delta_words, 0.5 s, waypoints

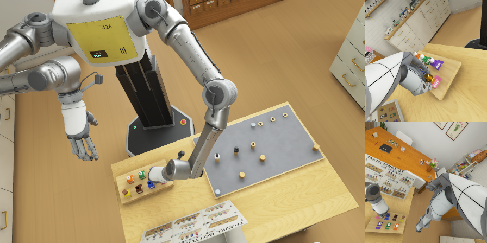R -374 706 369, 0 100 0, 5 0 -100, 104, tips 9 -10 133, 25 112 135, 7 113 135, -11 113 131. L -251 1166 381, 0 100 0, 99 0 -17, 13, tips 16 -35 133, 26 -73 136, 6 -57 132, -11 -46 60. Base. Camera 1253, -11 86 50, 99 13 0

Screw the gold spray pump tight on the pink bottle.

R left 1 tipaway 0 L right 12 up 43 away 5 tipaway 0 open 23t498511500i500494500m500481502r500502508 B500500500
